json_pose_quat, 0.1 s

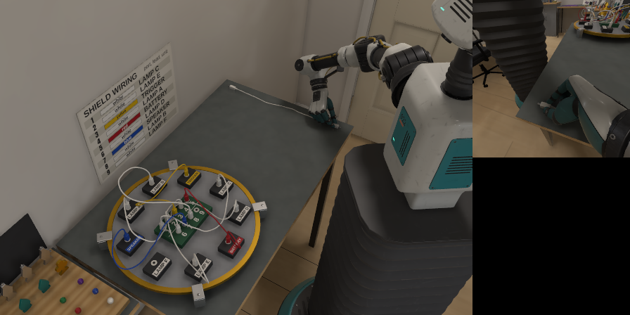R 38 -543 14, -51 35 -79, 57 82 0, 0, tips 16 34 124, 16 55 126, 7 44 67, -10 40 59, -21 41 54. Base. Camera 484 681 1142, -5 -69 -72, -100 7 0
{"arm": {"position": [0.038, -0.543, 0.014], "rotation": [0.310, -0.280, -0.904, -0.095], "gripper": 0.000, "thumb": [0.016, 0.034, 0.124], "index": [0.016, 0.055, 0.126], "middle": [0.007, 0.044, 0.067], "ring": [-0.010, 0.040, 0.059], "little": [-0.021, 0.041, 0.054]}, "base": [0.000, 0.000, 0.000]}

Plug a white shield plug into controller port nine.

{"arm": {"position": [0.039, -0.544, 0.018], "rotation": [0.309, -0.281, -0.904, -0.096], "thumb": [0.018, 0.060, 0.114], "index": [0.021, 0.031, 0.114], "middle": [0.007, 0.044, 0.065], "ring": [-0.010, 0.041, 0.057], "little": [-0.021, 0.040, 0.052]}}
